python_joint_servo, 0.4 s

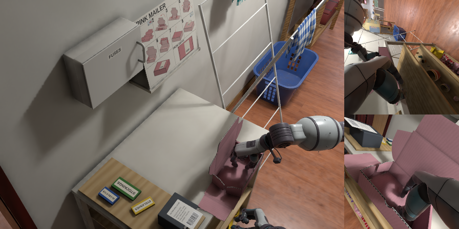R joints 26 37 -41 118 18 -66 30, 548 -96 803, 3 0 -100, 93 38 3, 15, tips 21 32 153, 23 82 154, 9 54 91. L joints 41 61 -86 129 -24 -44 10, 430 148 790, 73 21 -65, -18 98 11, 8, tips 21 -38 153, 24 -78 155, 8 -54 93. Torso joints 543. Base. Camera 249 826 2094, 41 -55 -73, -80 -60 0
right.servo_j([0.449, 0.645, -0.722, 2.056, 0.313, -1.147, 0.516])
right.gripper.move(0.015)
right.move_thumb(0.021, 0.032, 0.153)
right.move_index(0.023, 0.082, 0.154)
right.move_middle(0.009, 0.054, 0.091)
left.servo_j([0.707, 1.066, -1.506, 2.260, -0.418, -0.770, 0.178])
left.gripper.move(0.008)
left.move_thumb(0.021, -0.038, 0.153)
left.move_index(0.024, -0.078, 0.155)
left.move_middle(0.008, -0.054, 0.093)
torso.move(0.543)
base.move(0.000, 0.000, 0.000)

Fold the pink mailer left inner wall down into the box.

right.servo_j([0.433, 0.643, -0.726, 2.035, 0.287, -1.108, 0.516])
right.gripper.move(0.017)
right.move_index(0.023, 0.084, 0.155)
left.servo_j([0.726, 1.018, -1.506, 2.160, -0.455, -0.742, 0.202])
left.move_thumb(0.022, -0.038, 0.154)
